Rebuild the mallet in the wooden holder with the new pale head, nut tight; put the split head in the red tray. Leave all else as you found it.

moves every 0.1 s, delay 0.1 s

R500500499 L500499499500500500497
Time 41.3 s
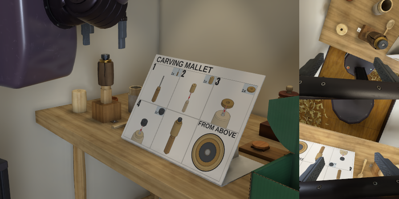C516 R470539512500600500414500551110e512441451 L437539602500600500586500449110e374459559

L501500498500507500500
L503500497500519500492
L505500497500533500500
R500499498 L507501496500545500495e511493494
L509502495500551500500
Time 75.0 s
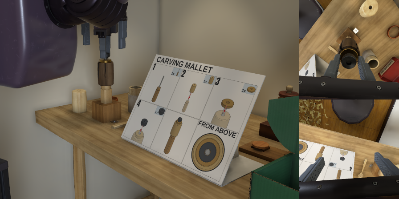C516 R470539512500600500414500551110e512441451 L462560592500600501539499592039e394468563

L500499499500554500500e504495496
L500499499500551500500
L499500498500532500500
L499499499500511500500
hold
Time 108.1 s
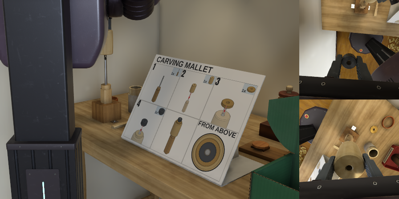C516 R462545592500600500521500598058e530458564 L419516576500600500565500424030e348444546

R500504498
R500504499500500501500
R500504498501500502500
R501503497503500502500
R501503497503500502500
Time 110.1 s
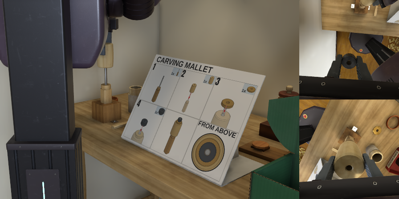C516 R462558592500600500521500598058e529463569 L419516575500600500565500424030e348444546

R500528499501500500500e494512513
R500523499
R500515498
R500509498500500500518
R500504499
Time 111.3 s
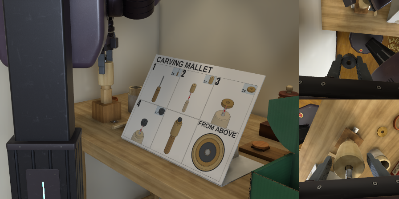C516 R462573592500600500521500598076e526469576 L419516576500600500565500424030e348444546

R500475498
R500465499
R500461499
R499465500
R499472503500502500497e499488489
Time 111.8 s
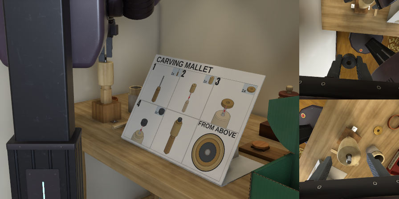C516 R462557592500600501521500598076e529462569 L419516575500600500565500424030e348444546

R501476515500505500500e496489493
R501480528500508500500
R501494538500510500500
R502511543500511499495 L500500499
R502527540500511500500
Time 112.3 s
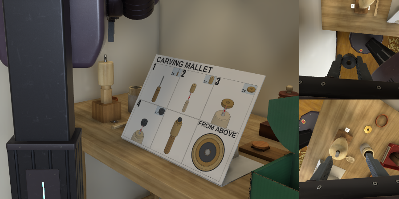C516 R463549603500600500532500595073e526460568 L419516575500600500565500424030e348444546

R502538534501512500497
R502545527501512500500
R501548522501512500497
R501550517501512500500e487526519
R501551514501512500500
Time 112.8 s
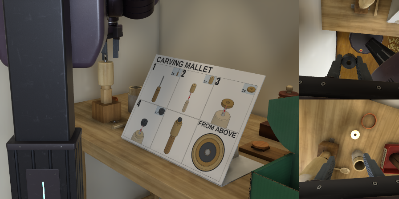C516 R464572623500600499554500584062e518474582 L419516576500600500565500424030e348444546

R500551511501511500500
R500552508501511500495e494542517
R500552506501512500500
R501550503501511501500
R500539501501509501500
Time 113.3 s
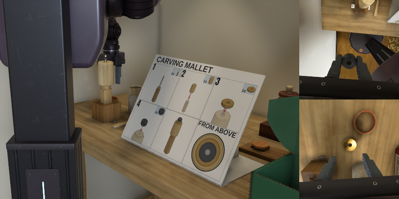C516 R464598628501600499569500572057e514490589 L419516576500600500565500424030e348444546

R500526499501506500500
R499512499501503500500
R500504498
hold
R500499499
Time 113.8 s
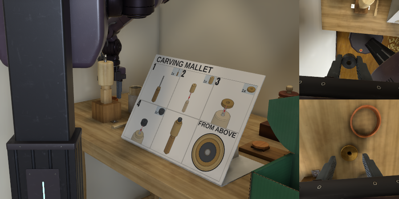C516 R464610629500600500576500565057e513498591 L419516576500600500565500424030e348444546

hold
hold
R500507500
R500515500
R500518499
R500515499
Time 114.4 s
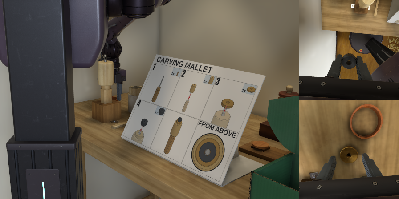C516 R464614629500600500576500565057e512500591 L419516576500600500565500424030e348444546

R500509498
R500502499500500500500
hold
R500499499500500500473
hold
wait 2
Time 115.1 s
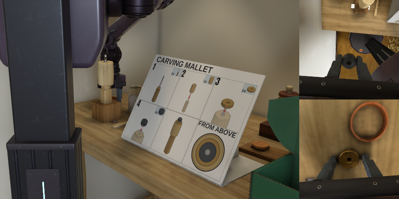C516 R464618629500600500576500565057e510503592 L419516576500600500565500424030e348444546

hold
hold
hold
hold
R501488499
R501475498500499500500
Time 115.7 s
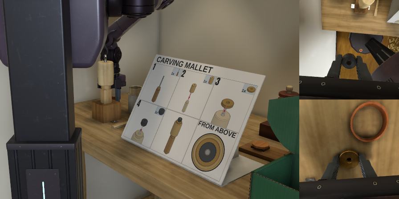C516 R464618629500600500576500565043e510503592 L419516576500600500565500424030e348444546

R500460497500496500500
R499451494500492500500
R499447491500490500500
R499448487499490500500e508467490
R499449485499490500500
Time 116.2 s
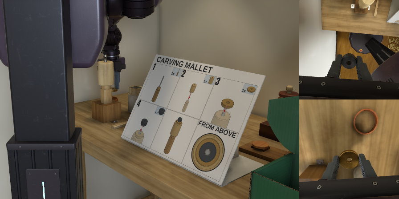C516 R464597627500600500569500572043e516490589 L419516576500600500565500424030e348444546

R499449483500490500500
R499450479500490500500
R499451476500490499500
R499453473499490499500
R498456470499490500500e508477482
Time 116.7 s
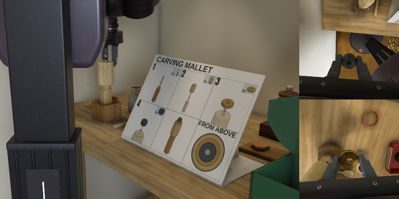C516 R463570617500600501554499584043e523474580 L419516576500600500565500424030e348444546

R498461465499490500500e509477480
R498467460500490500500e507475477
R497482459500491500500e506482481
R497497462499492500500e505493490
R498507476499495500500
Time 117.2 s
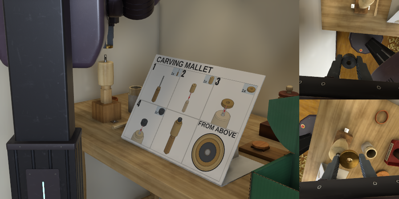C516 R462552598500600501537499593043e528462569 L419516575500600500565500424030e348444546

R499512491
R500509498
R500503499
hold
hold
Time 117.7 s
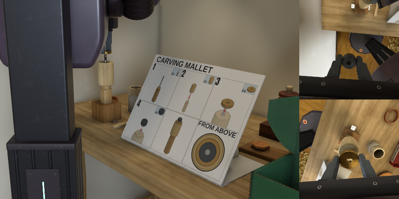C516 R462556592500600500533500594043e529463569 L419516576500600500565500424030e348444546

hold
hold
R499500500
R499502499
R499503499
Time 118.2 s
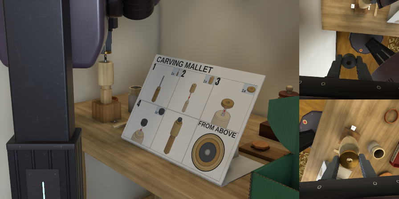C516 R462556592500600500533500594043e529463569 L419516576500600500565500424030e348444546

R499504499
R499504498
R500504498
R500505499501500501500
R501505499503500502500
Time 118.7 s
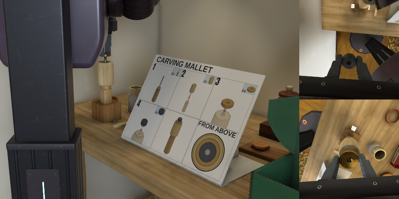C516 R461558592500600500533500594043e528464570 L419516576500600500565500424030e348444546

R501504498505500503500
R500503498506500504500
R500503498505500504500
R500503498
R500504499500500500500
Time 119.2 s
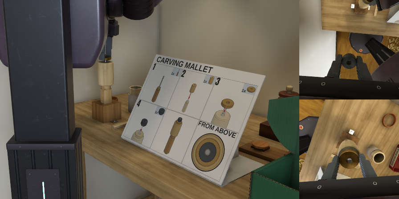C516 R462561592494600508533494594043e533466569 L419516575500600500565500424030e348444546

R499504499497500498500
R498503500495500496500
R499502500495500496500
R499502499496500496513
hold
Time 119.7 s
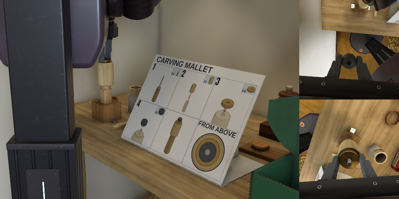C516 R462563592498600502533498594043e529466572 L419516576500600500565500424030e348444546

hold
hold
hold
hold
R500499499
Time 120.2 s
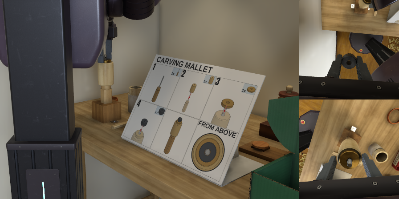C516 R461564592500600501533499594056e528466573 L419516576500600500565500424030e348444546

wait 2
R500487499
R500475499 L501500499
R502473500499501500500 L508504502
R506476502499503500500e505491489 L518510505501499500500
R517479512500508500500e510494487 L528517510501498500500
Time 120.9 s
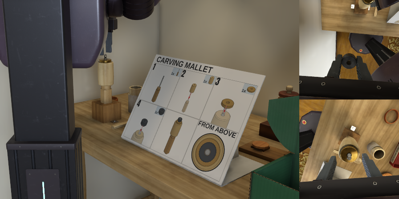C516 R462555592500600500534500594056e529463569 L420517576500600500565500424030e349444547

R528482521500514500500e515498486 L535522513500498499500
R538491526500517500500e514497484 L540524515500497499500
R542500529500518500500e513500487 L540525515501497499500
R541510529500519500500e512508496 L539526514501497499500
R539518528500519500500 L537527513
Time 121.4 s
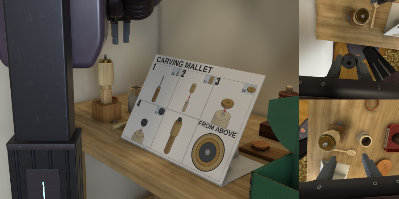C516 R478549604500600500556501583056e537462561 L439529583500600500568500427030e366446560

R536526527500519499500 L535529513501498500500
R533531525501519499500 L534530513501497500500
R530535522501519499500 L529532511500497499500e534518514
R527535519501517500500 L522533508500498499500e527518512
R519529514501514500500e505523510 L512527504501498499500
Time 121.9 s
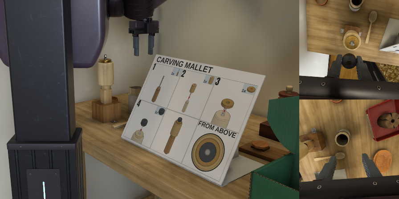C516 R498564619500600499582501557056e542471564 L459546591499600500572500430030e388454570

R511520508501510499500e504520509 L503519501
R504510503e501509505 L498510499
R500502500501501500500
hold
R499499498500500500500
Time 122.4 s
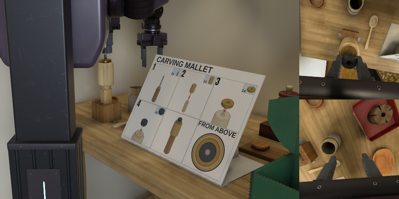C516 R504574624500600500590500544056e544478566 L462555592500600501573500431030e392458573

hold
hold
L498499500
R498499499
L498499499
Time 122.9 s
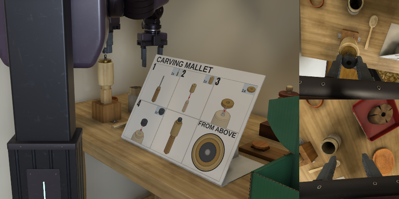C516 R504574623500600500590500544056e544478566 L462555592500600501573500431030e392458573

hold
hold
hold
L499501498
L499503498499500500500
L499504498
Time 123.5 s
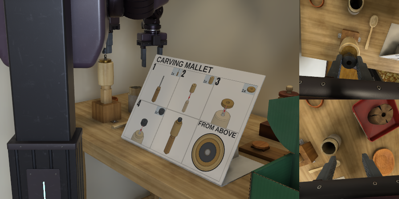C516 R504574623500600500590500544056e544478566 L462556592500600500573500431030e392459573

L499505499
L499505499
L499505498
L499504498
L498504499
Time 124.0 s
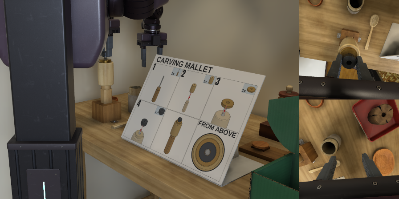C516 R504574624500600500590500544056e544478566 L462559592500600500573500431030e392460575

L498503499
hold
hold
R499500499 L499501499500523500500
L499501499500546500500e508490490
L499501498500554500500
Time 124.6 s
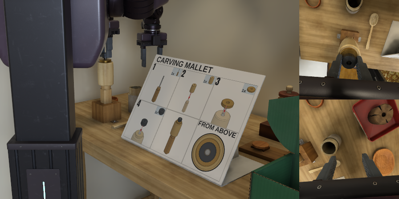C516 R504574623500600500590500544056e544478566 L462560592500600500563500422030e393460574

L499501498500554500500e509487487
L499501499500555500500
L498501499500555500500
L498501499501555500500e510490485
L498501499501555500500
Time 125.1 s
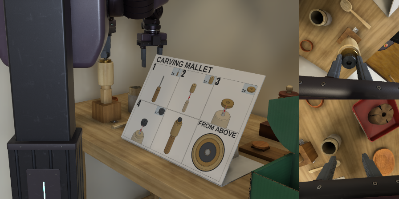C516 R504574623500600500590500544056e544478566 L462560592500600499466499406030e397453567

L499501499500555500500e505497495
L499501499500554500500e502501501
L499501499500554500500e501502502
L499501499500555499500e501502502
L499501499500555499500e501501500
